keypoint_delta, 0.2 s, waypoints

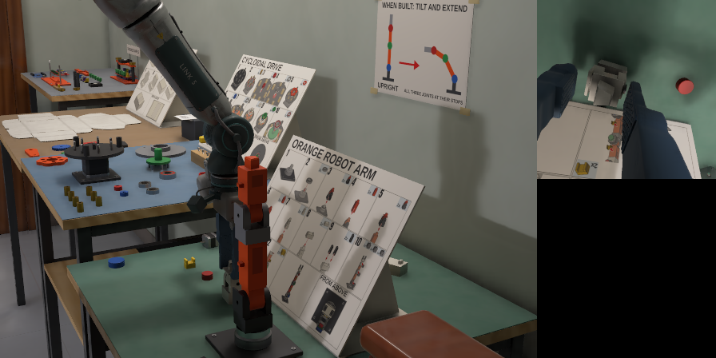R -72 503 1196, -1 100 0, -40 -1 92, 53. Base. Camera 567, 0 27 96, 100 0 0

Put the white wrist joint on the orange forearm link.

R499528498502500500502500500 B499500500
